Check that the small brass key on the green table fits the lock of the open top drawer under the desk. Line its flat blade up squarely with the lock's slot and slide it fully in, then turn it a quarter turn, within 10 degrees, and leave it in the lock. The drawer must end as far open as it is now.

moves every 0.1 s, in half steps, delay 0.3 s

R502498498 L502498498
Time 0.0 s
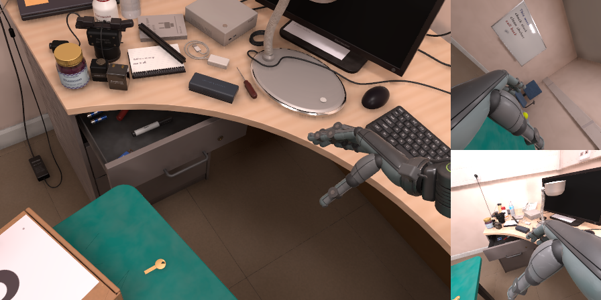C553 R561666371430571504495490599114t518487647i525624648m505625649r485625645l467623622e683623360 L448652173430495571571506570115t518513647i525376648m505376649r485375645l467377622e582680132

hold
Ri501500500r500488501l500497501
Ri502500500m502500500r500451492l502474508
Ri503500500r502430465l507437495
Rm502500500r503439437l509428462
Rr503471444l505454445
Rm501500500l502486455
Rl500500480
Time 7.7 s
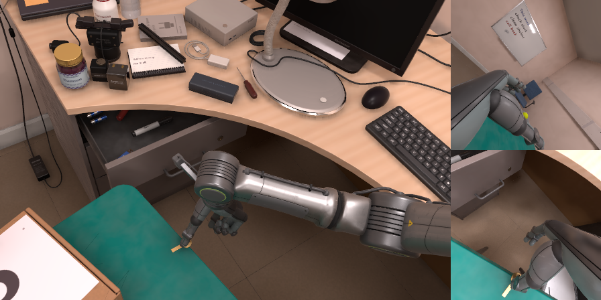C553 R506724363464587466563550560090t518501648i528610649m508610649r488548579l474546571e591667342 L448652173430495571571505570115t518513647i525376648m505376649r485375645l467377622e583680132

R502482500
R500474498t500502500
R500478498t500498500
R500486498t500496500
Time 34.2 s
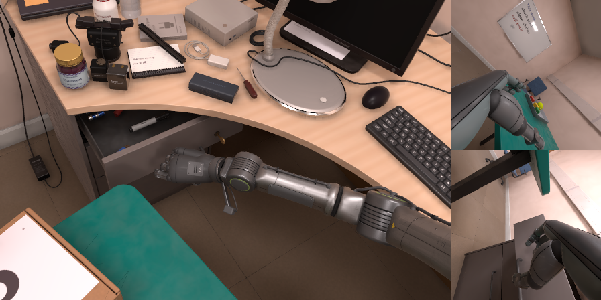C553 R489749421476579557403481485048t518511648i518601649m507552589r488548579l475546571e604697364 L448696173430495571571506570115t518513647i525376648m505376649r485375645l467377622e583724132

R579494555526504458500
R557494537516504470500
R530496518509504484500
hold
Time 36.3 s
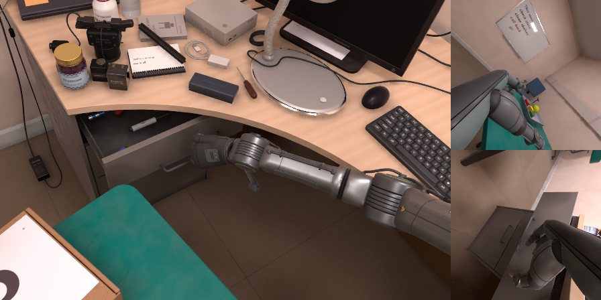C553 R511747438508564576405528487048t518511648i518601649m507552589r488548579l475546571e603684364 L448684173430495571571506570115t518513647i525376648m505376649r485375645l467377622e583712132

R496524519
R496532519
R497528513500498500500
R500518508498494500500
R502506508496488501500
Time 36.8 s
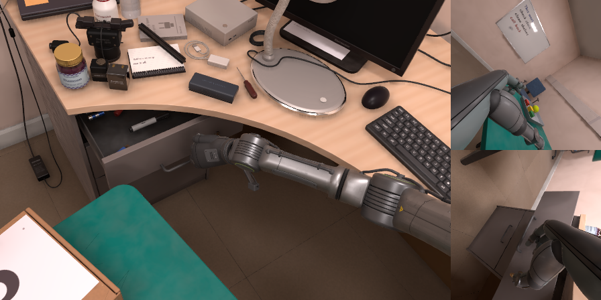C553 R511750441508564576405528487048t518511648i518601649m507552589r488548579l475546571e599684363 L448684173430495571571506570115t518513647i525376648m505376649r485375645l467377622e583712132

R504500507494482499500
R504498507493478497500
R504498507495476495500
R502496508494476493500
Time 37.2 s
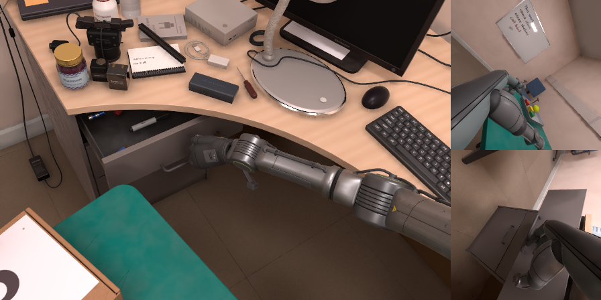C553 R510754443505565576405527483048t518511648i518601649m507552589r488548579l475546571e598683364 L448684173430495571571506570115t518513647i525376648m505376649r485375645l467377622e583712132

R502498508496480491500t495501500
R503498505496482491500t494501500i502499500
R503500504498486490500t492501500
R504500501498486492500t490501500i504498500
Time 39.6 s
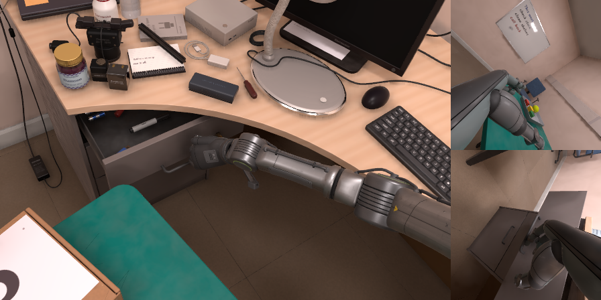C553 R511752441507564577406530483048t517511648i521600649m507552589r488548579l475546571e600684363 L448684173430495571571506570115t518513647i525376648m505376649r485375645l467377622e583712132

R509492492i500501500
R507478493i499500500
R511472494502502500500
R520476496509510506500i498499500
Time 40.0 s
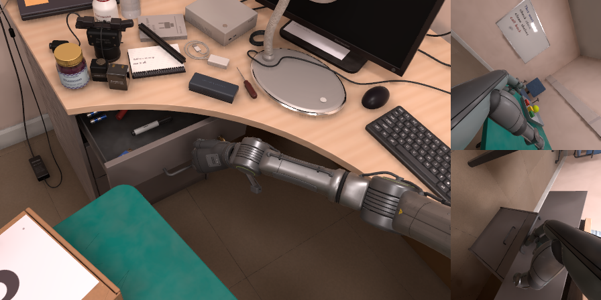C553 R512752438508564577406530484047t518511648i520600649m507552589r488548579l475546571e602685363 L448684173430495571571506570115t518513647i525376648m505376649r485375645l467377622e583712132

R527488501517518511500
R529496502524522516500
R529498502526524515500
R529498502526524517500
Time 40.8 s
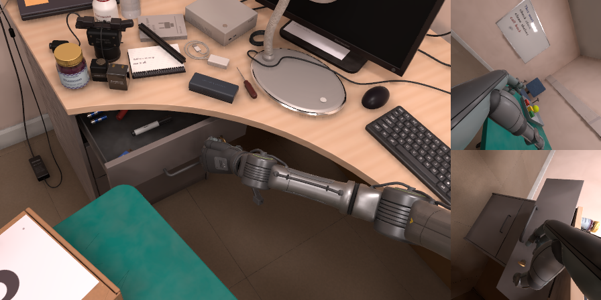C553 R520749439516552584402521506047t518511648i518600649m507552589r488548579l475546571e610691357 L448684173430495571571506570115t518513647i525376648m505376649r485375645l467377622e583712132

R525498503523520514500
R514498499516512509500
R508498498
hold
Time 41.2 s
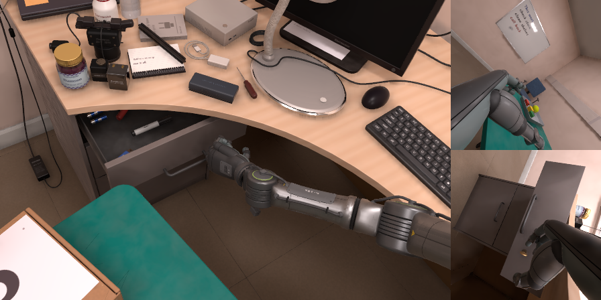C553 R526748440524541588403509522047t518511648i518600649m507552589r488548579l475546571e610695352 L448684173430495571571506570115t518513647i525376648m505376649r485375645l467377622e583712132

hold
R506494511
R511490522
R515490523
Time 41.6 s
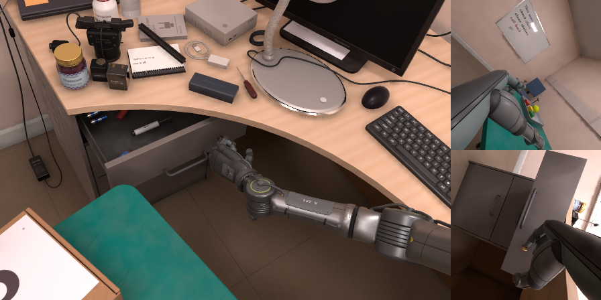C553 R527748440526537589404505526047t518511648i518600649m507552589r488548579l475546571e610696350 L448684173430495571571506570115t518513647i525376648m505376649r485375645l467377622e583712132

R515492515
R518496509
R518496507
R518498507i499499500
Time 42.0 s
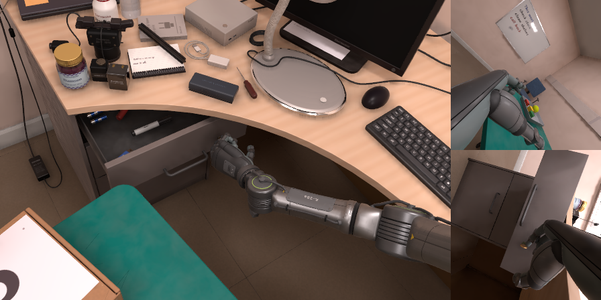C553 R529747443526537589404505526047t518511648i518600649m507552589r488548579l475546571e611694353 L448684173430495571571506570115t518513647i525376648m505376649r485375645l467377622e583712132

R518500507i499497500
R515502505
Ri500495500
R500496502i500493500 L502498498
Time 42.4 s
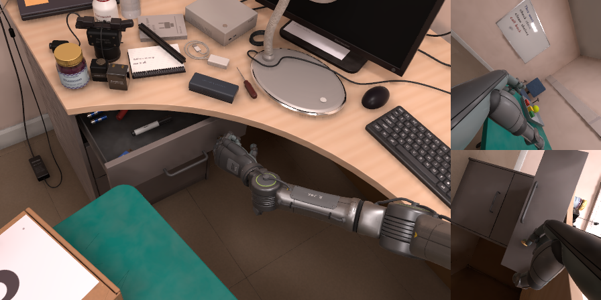C553 R531747444525537589403505525049t518511648i518604649m507552589r488548579l475546571e613694353 L448684173430495571571505570115t518513647i525376648m505376649r485375645l467377622e583712132

R492490502
R494492501i500492500
R502500502i501494500
R511508502
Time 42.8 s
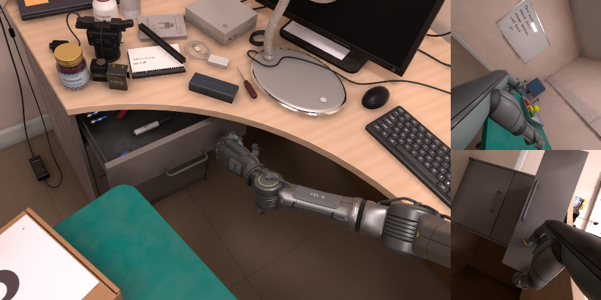C553 R531747444525537589403505525049t518511648i517604649m507552589r488548579l475546571e613694353 L448684173430495571571505570115t518513647i525376648m505376649r485375645l467377622e583712132

R513510501 L502500500
R513512501i501495501
R508512500i502495501
R506512501 L500498498
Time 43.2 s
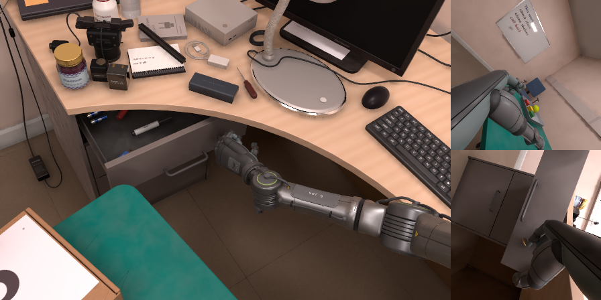C553 R531747445526537589403505526047t518511648i517601649m507552589r488548579l475546571e613694353 L448684173430495571571506570115t518513647i525376648m505376649r485375645l467377622e583712132

R504510499
R504508499
R504504499 L502498500
R504492499i503497500
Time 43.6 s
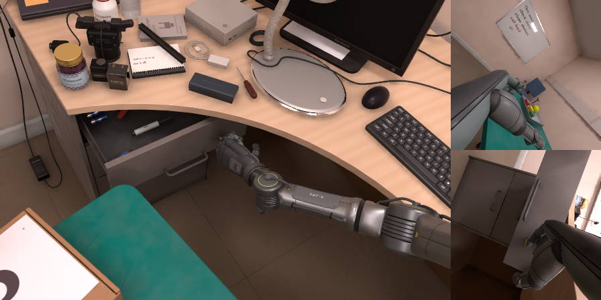C553 R532749445526537589403505526047t518511648i517600649m507552589r488548579l475546571e613694353 L448684173430495571571505570115t518513647i525376648m505376649r485375645l467377622e582712132

R506480499
R506470491
R507468482i501499500
R504476481i499503500
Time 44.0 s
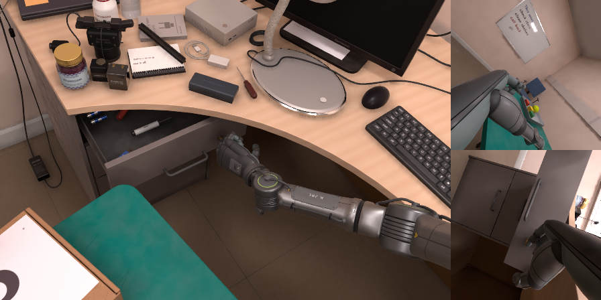C553 R532749445526537589404505526046t518511648i518598649m507552589r488548579l475546571e613694353 L448684173430495571571506570115t518513647i525376648m505376649r485375645l467377622e582712132

Ri498504500
hold
hold
hold
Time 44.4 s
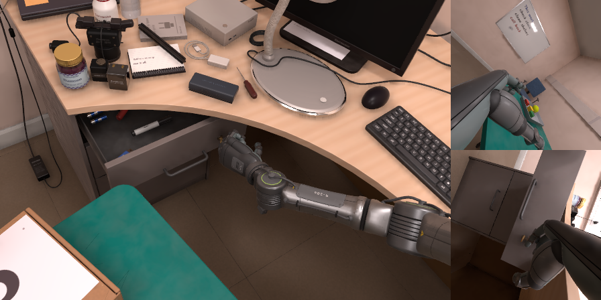C553 R533744443526537589404505526046t518511648i519598649m507552589r488548579l475546571e617694354 L448684173430495571571506570115t518513647i525376648m505376649r485375645l467377622e582712132

R492492473t500498500i500501500
R482486444t500495500i500505500
R472482416t500492500i500508500
R468478403t500492500i500508500
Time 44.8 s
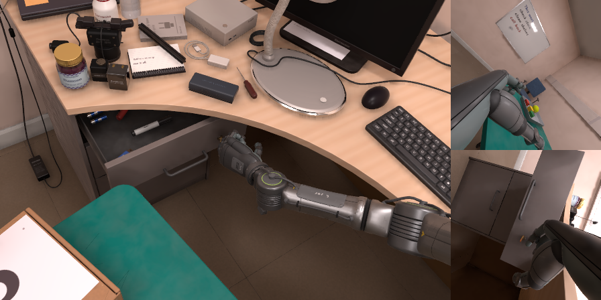C553 R533744442526537589404505526048t518511648i518601649m507552589r488548579l475546571e617694353 L448684173430495571571506570115t518513647i525376648m505376649r485375645l467377622e582712132

R468478403
R471480410
R477484429
R483488446
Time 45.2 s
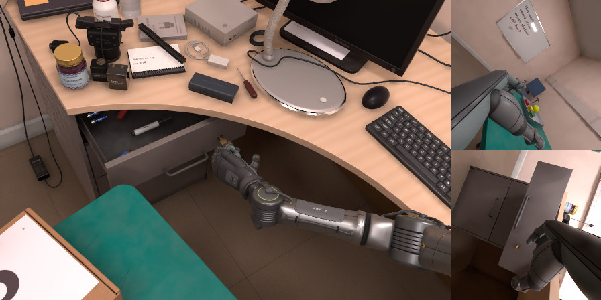C553 R527741427526537589403505526060t518502648i518609649m507552589r488548579l475546571e617699346 L448684173430495571571506570115t518513647i525376648m505376649r485375645l467377622e582712132

R490492469
hold
hold
hold
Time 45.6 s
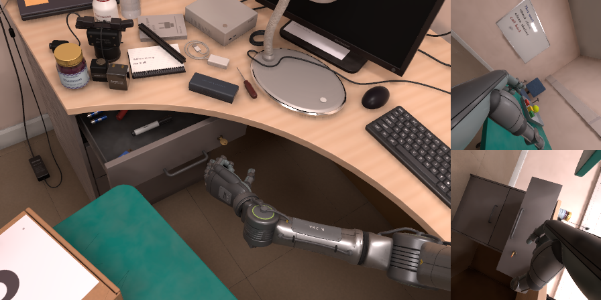C553 R524739416526537589404505526061t518502648i518610649m507552589r488548579l475546571e616703339 L448684173430495571571505570115t518513647i525376648m505376649r485375645l467377622e582712132

hold
hold
hold
hold
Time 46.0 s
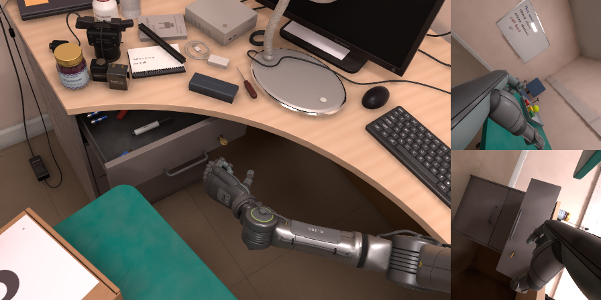C553 R524739416526537589404505526061t518502648i518610649m507552589r488548579l475546571e616703339 L448684173430495571571506570115t518513647i525376648m505376649r485375645l467377622e582712132

hold
hold
hold
hold
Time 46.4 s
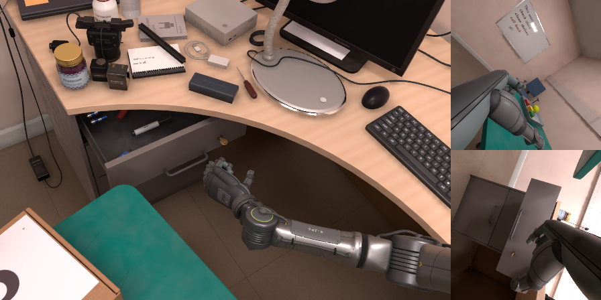C553 R524739416526537589404505526061t518502648i518610649m507552589r488548579l475546571e616703339 L448684173430495571571506570115t518513647i525376648m505376649r485375645l467377622e582712132

done
